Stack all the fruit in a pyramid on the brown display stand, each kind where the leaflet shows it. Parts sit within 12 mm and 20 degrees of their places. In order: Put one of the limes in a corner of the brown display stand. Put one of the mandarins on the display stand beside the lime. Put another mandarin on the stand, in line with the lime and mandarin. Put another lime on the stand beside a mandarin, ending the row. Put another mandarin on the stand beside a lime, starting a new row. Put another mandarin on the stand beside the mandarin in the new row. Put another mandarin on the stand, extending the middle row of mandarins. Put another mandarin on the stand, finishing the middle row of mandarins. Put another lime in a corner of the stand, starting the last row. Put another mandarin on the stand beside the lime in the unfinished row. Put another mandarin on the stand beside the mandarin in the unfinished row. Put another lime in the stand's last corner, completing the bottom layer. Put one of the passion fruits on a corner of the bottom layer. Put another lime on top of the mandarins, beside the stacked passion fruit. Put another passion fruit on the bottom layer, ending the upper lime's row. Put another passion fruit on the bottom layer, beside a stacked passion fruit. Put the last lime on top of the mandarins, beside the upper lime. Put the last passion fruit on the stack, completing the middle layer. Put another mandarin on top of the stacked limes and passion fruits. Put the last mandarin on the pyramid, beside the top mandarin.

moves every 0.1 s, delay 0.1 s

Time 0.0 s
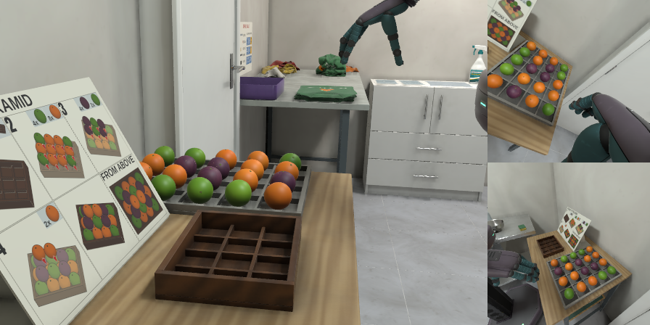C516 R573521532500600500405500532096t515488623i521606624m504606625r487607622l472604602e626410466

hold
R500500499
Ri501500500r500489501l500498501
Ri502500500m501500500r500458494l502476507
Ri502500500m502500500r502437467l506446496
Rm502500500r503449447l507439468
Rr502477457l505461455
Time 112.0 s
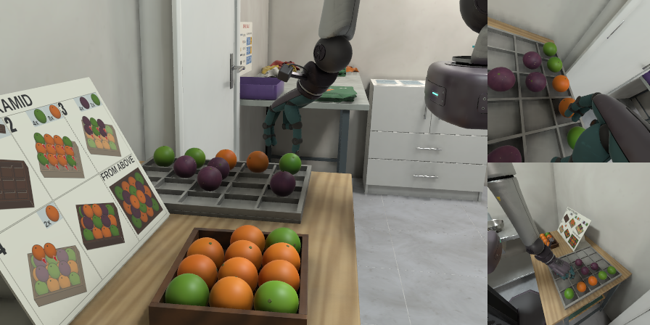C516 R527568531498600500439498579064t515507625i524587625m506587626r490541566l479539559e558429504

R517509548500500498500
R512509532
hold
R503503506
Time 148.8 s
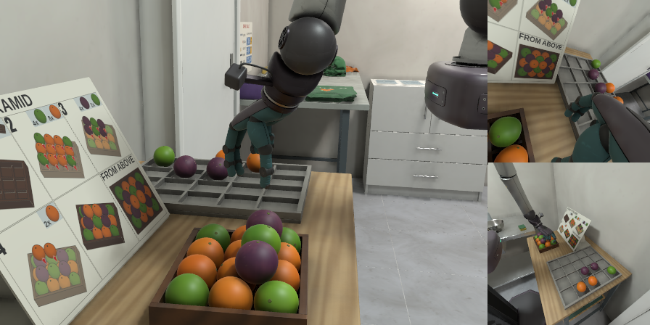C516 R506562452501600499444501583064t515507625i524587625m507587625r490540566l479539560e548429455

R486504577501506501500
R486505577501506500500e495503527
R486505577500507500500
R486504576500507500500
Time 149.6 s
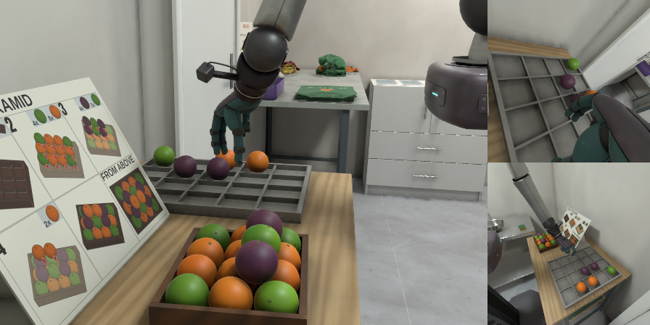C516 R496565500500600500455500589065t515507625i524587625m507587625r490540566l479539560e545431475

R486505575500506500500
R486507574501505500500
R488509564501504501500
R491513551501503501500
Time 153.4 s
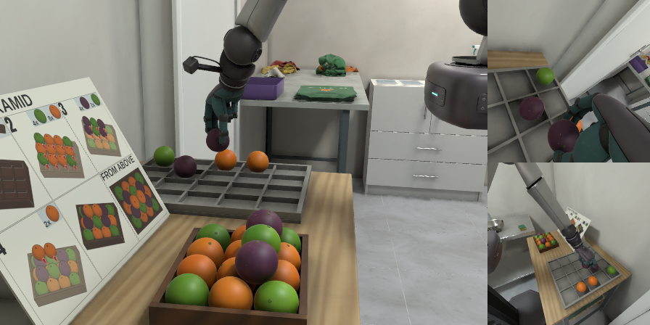C516 R489565535500600500463500593046t515516624i523578625m506578626r490542557l478542552e544437493

R503497451500498500500e498492473
R504497438500497500500
R504496429500496500500
R504497426500496500500
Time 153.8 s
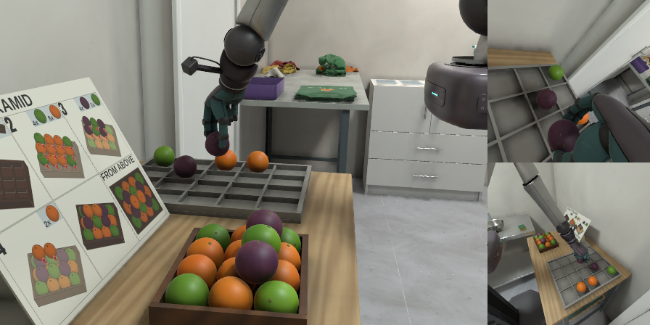C516 R490564520500600500461500592046t515516624i523578625m506578626r490542556l478542551e544435487

R504496425500495500500
R505497425500495500500
R505497425500495500500
R505496425500495500500
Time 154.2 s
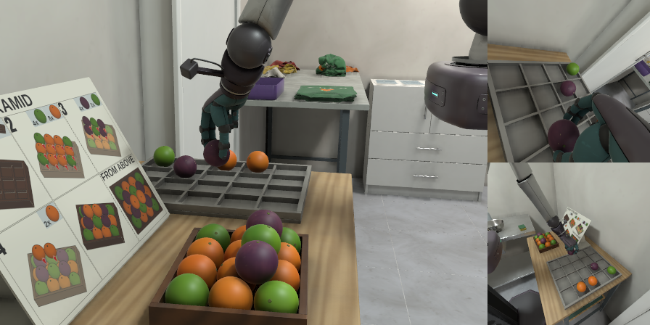C516 R490563499500600500457500590046t515516624i523578625m506578626r490542556l478542551e544433476

R504496426500495500500
R504496425499495500500
R504497426499495500500
R505497426499495500500e499504467
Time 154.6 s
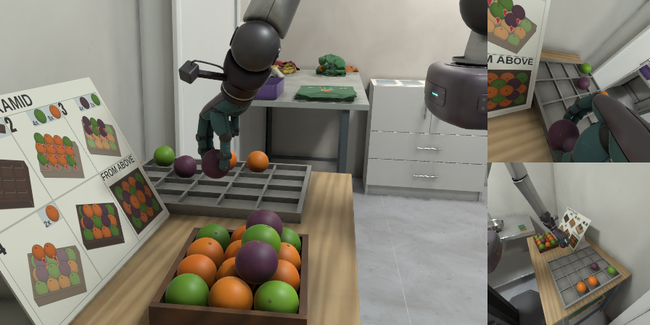C516 R491562472500600500452500588046t515516624i523578625m506578626r490542556l478542551e544432466

R505497426500495500500
R505496425500495500500
R504496425500495500500
R505496426499495500500
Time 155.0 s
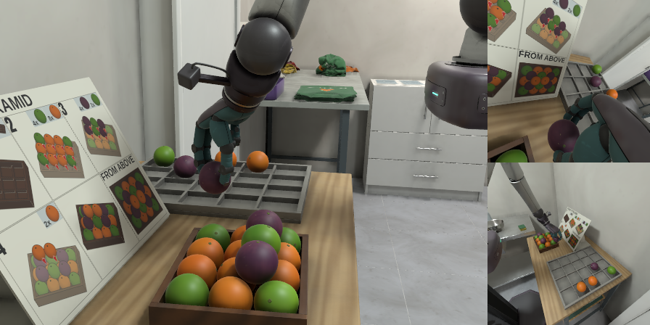C516 R492561448500600500447500585046t515516624i523578625m506578626r490542556l478542551e544433456

R505496426499495500500
R505497426499495500500
R504498426500495500500
R504500426500496500500
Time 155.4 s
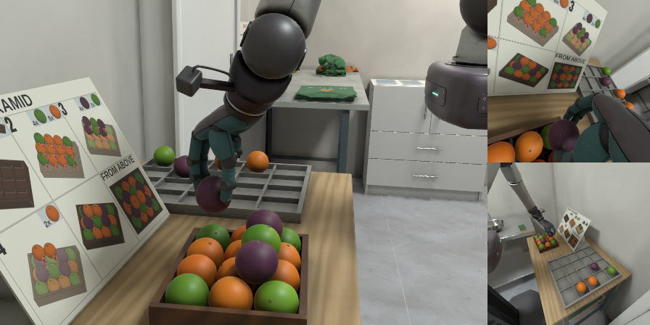C516 R493561424500600500442500582046t515516624i523578625m506578626r490542556l478542551e543437446

R505506432500496500500e498525462
R505513440
R504521458
R502527475
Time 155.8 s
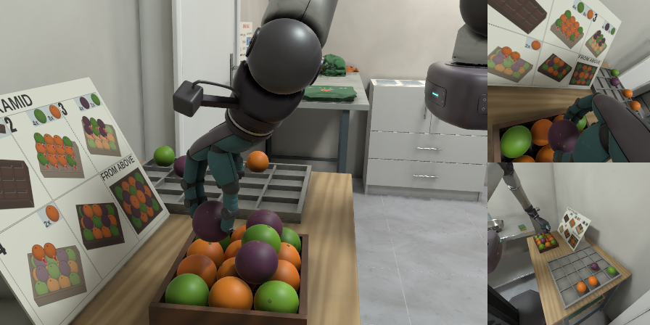C516 R494563403500600500439500580046t515516624i523578625m506578626r490542556l478542551e542444435

R501526490
R501522497t501509499i500496500m500495499
R501513500t500503500i500499500m500498500
R502507501t500499500i500501500m500501500
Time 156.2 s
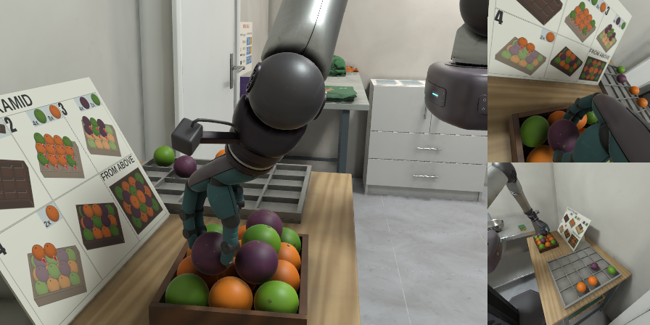C516 R494571398500600500439500579046t515516624i523578626m506578626r490542556l478542551e540452430

R501502501t500497500i500503500m500503500
Rt500495500i500505500m500505500
Rt500494500i500505500m500506500r500500503l500499504
Rt500496500i500503500m500503500r500499504l500499503
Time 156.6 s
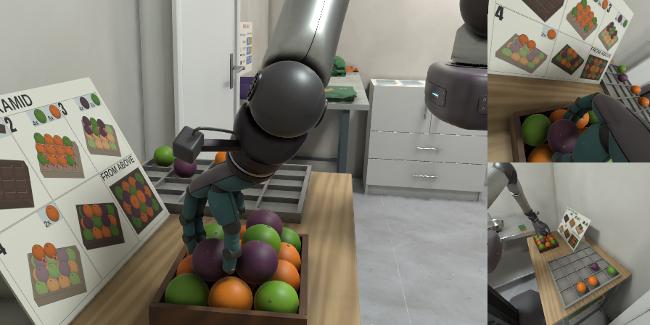C516 R494572398500600500439500579055t515512625i524582626m506582626r490542556l478542551e539453429

Rt500499500r500498507l501498505
Rr500499504l500500503
R501492501r500500504l500501503
R501479501r500500502l500500503
